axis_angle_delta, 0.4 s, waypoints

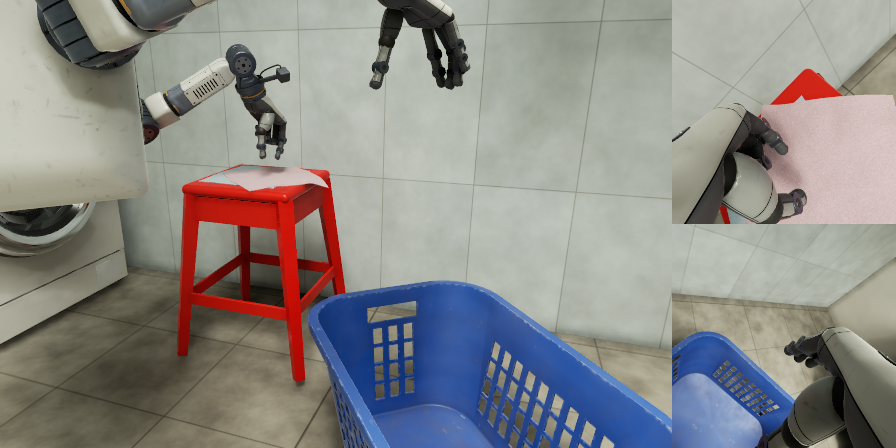R 457 -150 691, -1 -1 -100, 100 4 -1, 96, tips 15 -12 123, 21 106 124, 4 106 125, -13 107 122, -28 104 102. L 413 371 509, -14 -11 -98, -81 -56 18, 25, tips 15 -19 124, 15 -75 126, 6 -43 74, -10 -40 66, -22 -39 59. Camera 46 -766 715, 41 86 -31, 90 -43 -1

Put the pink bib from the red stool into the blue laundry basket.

right position: 0.0 0.0 0.0; thumb: 0.0 0.0 0.0
left position: 5.3 -6.3 -0.8; rotation: 0.50 -0.49 0.71 14.3; gripper: 2.5; thumb: 0.0 0.0 0.0; index: -0.1 0.0 -0.1; middle: 0.0 0.0 0.0; ring: 0.0 0.0 0.0; little: 0.0 0.0 0.0
